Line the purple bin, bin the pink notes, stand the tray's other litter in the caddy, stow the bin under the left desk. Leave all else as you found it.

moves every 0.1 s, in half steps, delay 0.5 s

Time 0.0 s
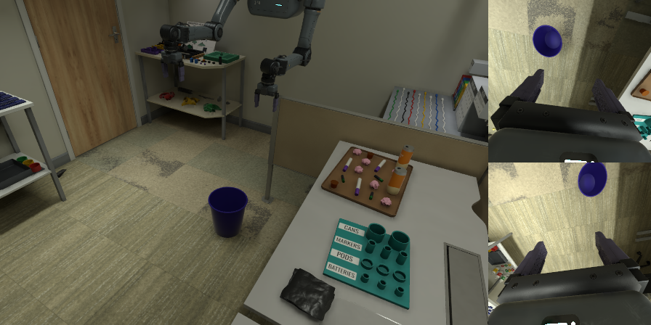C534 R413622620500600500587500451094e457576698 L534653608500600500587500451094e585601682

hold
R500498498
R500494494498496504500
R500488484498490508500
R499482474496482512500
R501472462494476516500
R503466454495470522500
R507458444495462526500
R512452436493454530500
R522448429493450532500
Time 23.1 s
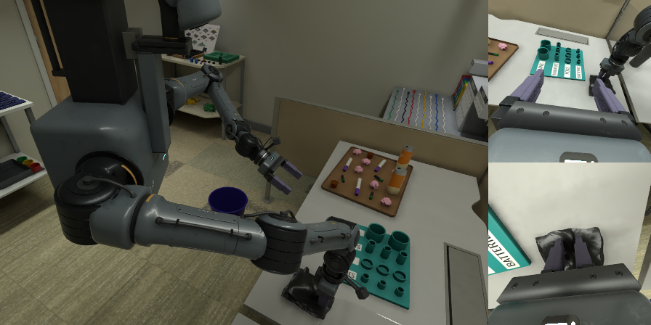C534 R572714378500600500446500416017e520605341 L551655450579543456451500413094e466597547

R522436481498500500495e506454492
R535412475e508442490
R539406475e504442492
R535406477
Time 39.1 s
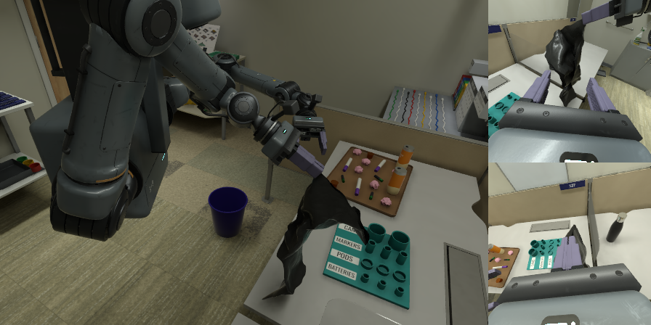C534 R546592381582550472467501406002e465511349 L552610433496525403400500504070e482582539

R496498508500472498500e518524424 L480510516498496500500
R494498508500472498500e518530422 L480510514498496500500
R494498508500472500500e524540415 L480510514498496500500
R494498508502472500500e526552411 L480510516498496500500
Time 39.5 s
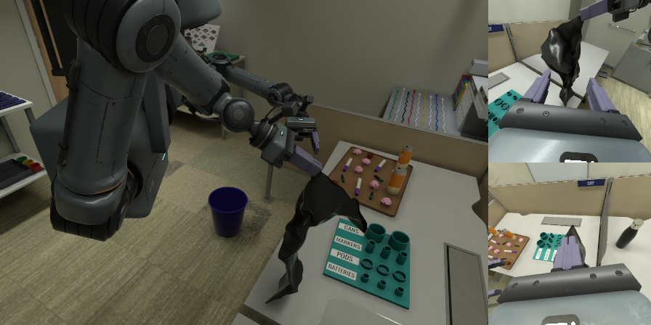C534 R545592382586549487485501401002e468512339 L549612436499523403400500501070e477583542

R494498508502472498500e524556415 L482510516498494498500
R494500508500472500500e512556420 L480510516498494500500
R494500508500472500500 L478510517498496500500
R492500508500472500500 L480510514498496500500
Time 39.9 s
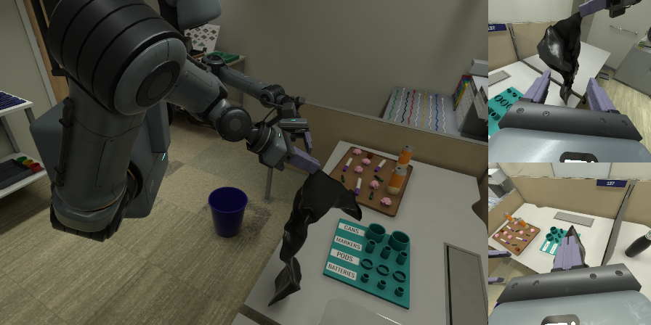C534 R544591385587549508509501400002e473520317 L543614440503522402400500497070e470586546

R492498508500472500500 L480510514498496500500
R492498508500470500500 L480510516498496500500
R492498508500470500500 L480510516498496500500
R492500506500472500500 L480510516498496500500
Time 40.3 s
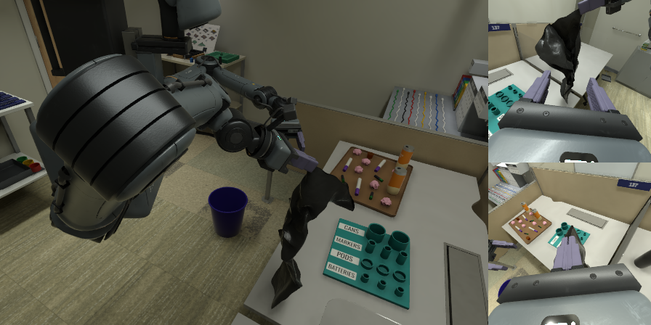C534 R543591386583549526529501404002e476532300 L539617444507520402400501493070e463588549

R490498508500472498500 L480510514498496500500
R490498508500472498500 L480510516498496500500
R490498506502472500500e483542466 L480510516498496500500
R490498506502470500500e481536472 L480510516498496500500
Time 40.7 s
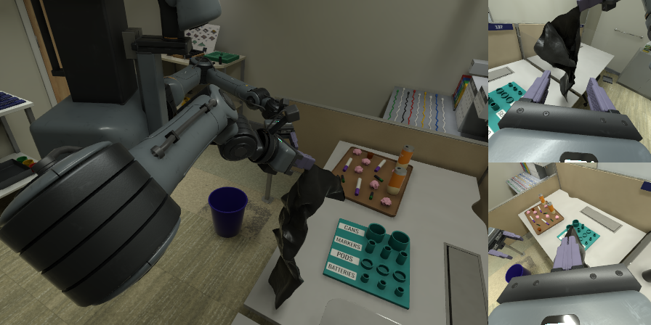C534 R541591388576549543549501413002e474544286 L535619447510518402401501489070e456590551

R490498506500470500500e487534476 L480510514498496500500
R490500506500472500500 L484508512498498500500
R490498506500472498500 L488506512498498500500
R490500506500472500500 L490506508498498500500
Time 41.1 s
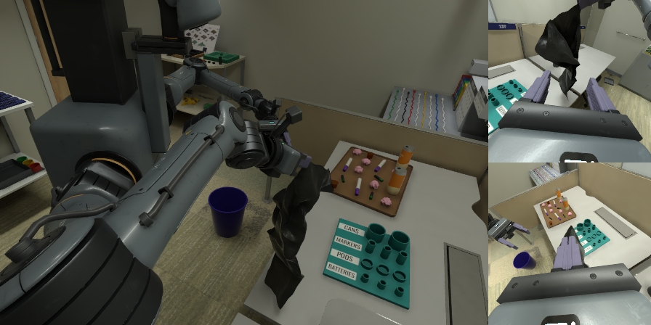C534 R539590390566548558566501425002e471554278 L531621451514517402401500486070e449591553

R490498504500472500500 L490506506498498500500
R488498504500472500500 L490504506
R490498504500472500500 L490504508500498500500
R490500506500472500500 L492504508
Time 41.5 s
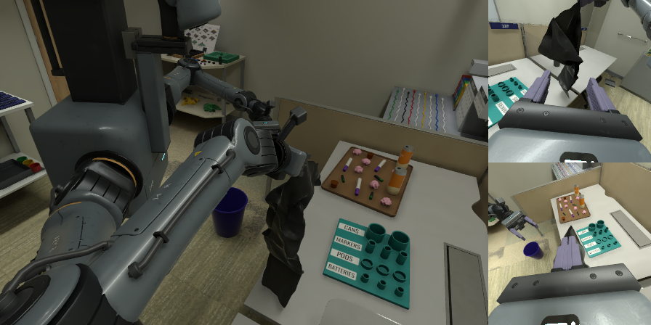C534 R537590391552547571581500441002e469560273 L527623454516515403401500484070e444592553

R488500504500474500500 L494504506500498500500
R492500502500478500500
R494498502502486500500 L498502502
R496500502500492500500 L498500502
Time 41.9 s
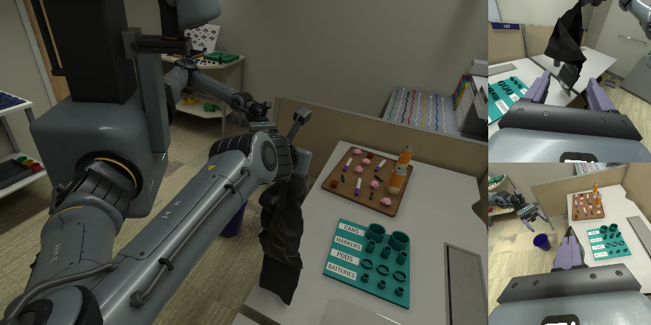C534 R534590392536547580591500460002e469564272 L525624455518515403402500482070e440593554

L496500502498500500500
hold
L498502500
hold
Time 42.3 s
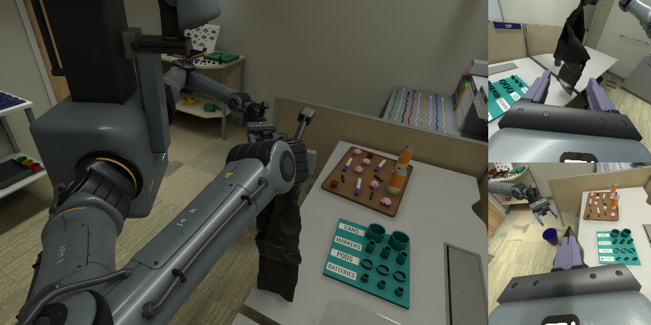C534 R533590393523547585597500475002e470565272 L524624456518515403402500481070e438593554

hold
hold
hold
hold
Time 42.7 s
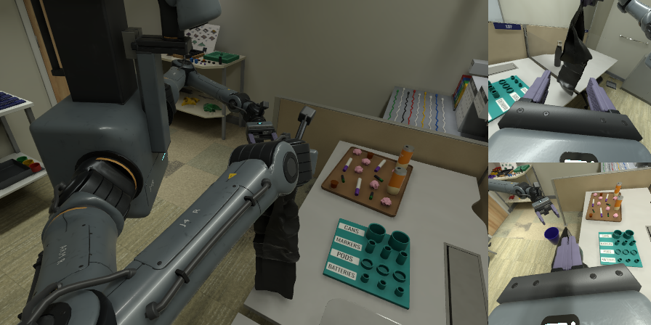C534 R532590393521547585597500476002e470565272 L524625456518514403402500481070e438593554

hold
hold
hold
hold
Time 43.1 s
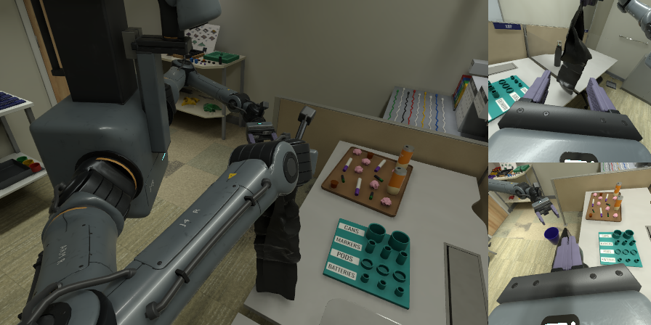C534 R532590393521547585597500476002e470565272 L523625456518514403402500481070e438593554

hold
hold
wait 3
L494498480498496514500
L487496458497494530500
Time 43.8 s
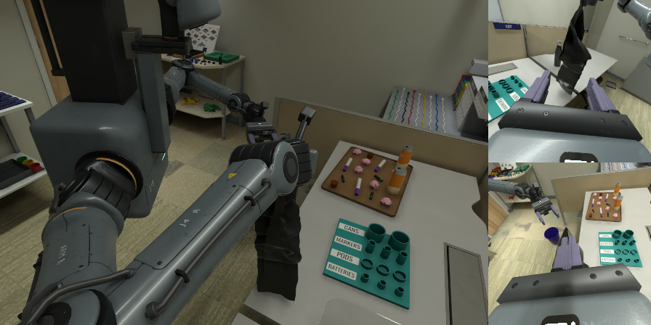C534 R532590393521547585597500476002e470565272 L523625456518514403402500481070e438593554

L485494450497494536500
L485494450497494538500
L483494452495494538500
L483494450495494536500
L485494450497494536500
L485494452497494536500
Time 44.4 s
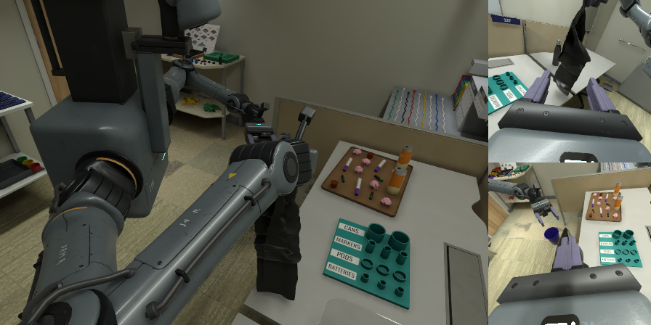C534 R532590393521547585597500476002e470565272 L522624451519515403403485479070e439593554

L485494452495494536500
L485494452495494534500
L489496464497496526500
L491496476498498518500
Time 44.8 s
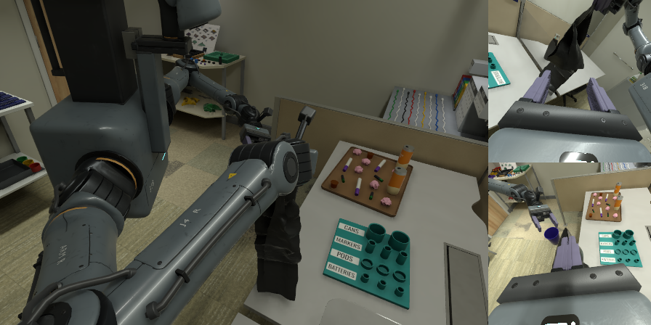C534 R532590393521547585597500476002e470565272 L518623440519518403412458475070e444592553

L496498488498498510500
L498498494
L498500498500500502500
hold
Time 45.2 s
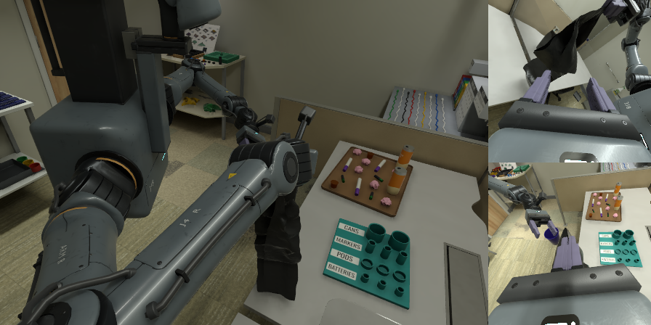C534 R532590393521547585597500476002e470565272 L515622429518519404428436474070e451592552

hold
hold
hold
L502500512496512490480
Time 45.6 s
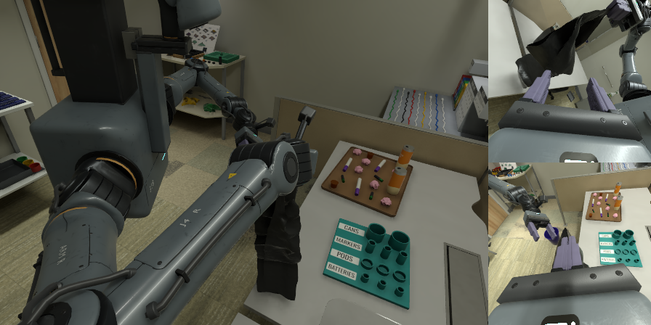C534 R532590393521547585597500476002e470565272 L514621427518520404432431473070e452592552

L507500522492524480500e506496500
L509500528489526476500e512498498
L507498526489526476500e520500498
Re496494500 L507502524489528478500e528498493
R500498500 L509502522489528476496
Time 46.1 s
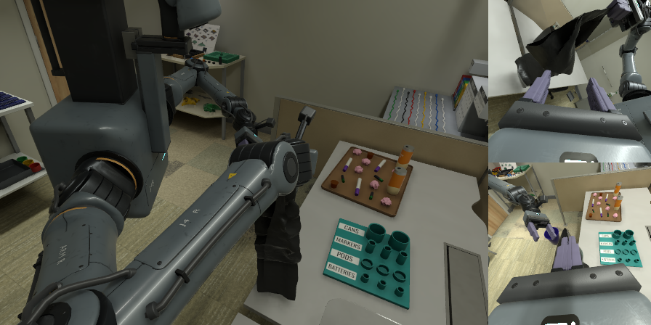C534 R532590393521547585597500476002e470565272 L514621428515518403430433477070e452592552

L512502518489526476500
L516504514489526478500
L518504510489528478500
L520506508489528476500
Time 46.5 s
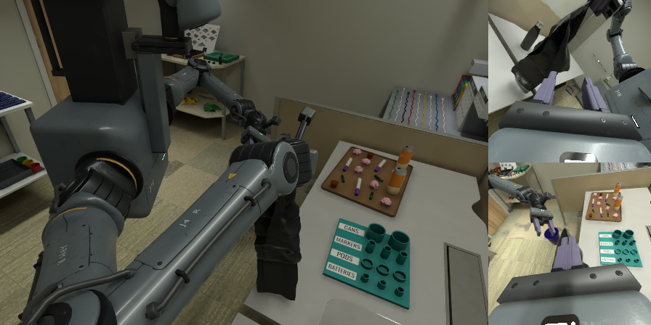C534 R532590393521547585597500476002e470564273 L515621434497510401416445497050e457591551

L524508503489526476500
L526508501489526478500
L528508499489526478500
L530510497489526476500
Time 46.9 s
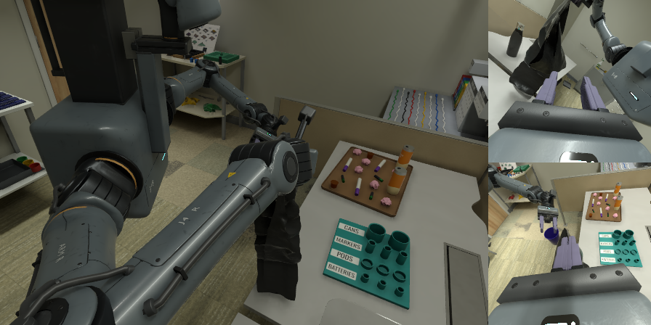C534 R532590393521547585597500476002e470564273 L519622437477504403410461519046e467591547

L530510497489526476500
L528510497489526478500
L522508499494520484500
L514504500496514490500
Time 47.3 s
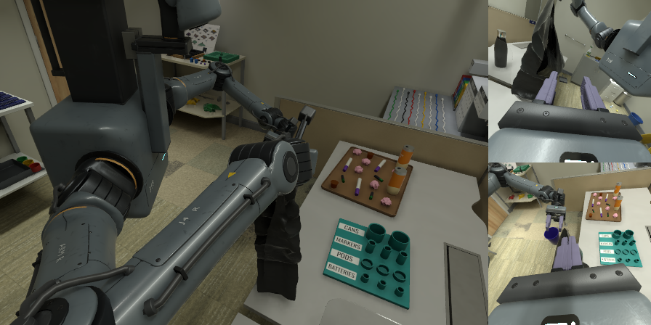C534 R532590393521547585597500476002e470564273 L524624438459501409411480540046e480592540

L508502500498508494500
hold
L502500500500500498500
hold
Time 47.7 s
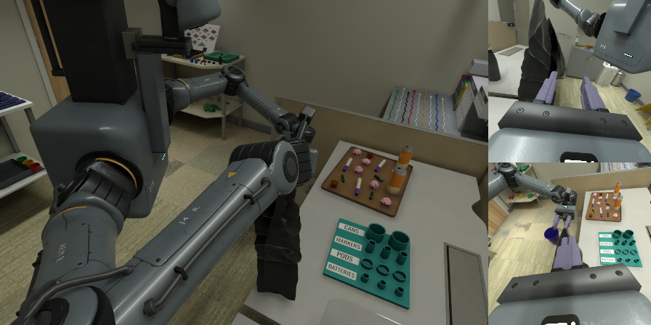C534 R533590393522547585597500476002e470564273 L530626437443503418418497557046e492592531

hold
hold
L518498490500498502516
L534496479500496502500
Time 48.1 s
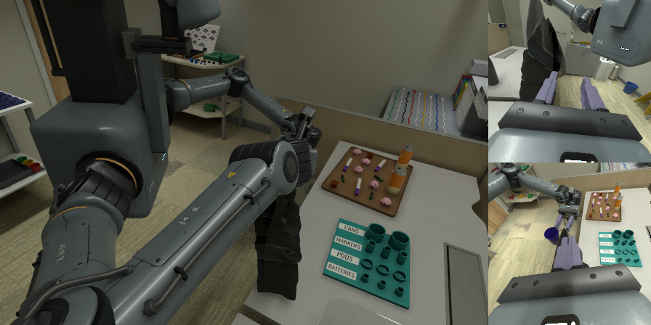C534 R532590393521547585597500476002e470564273 L532626437440504420420500560046e495592529

L531494471498494500500
L517496468
L499500468500498502500
L485500468
L479500470
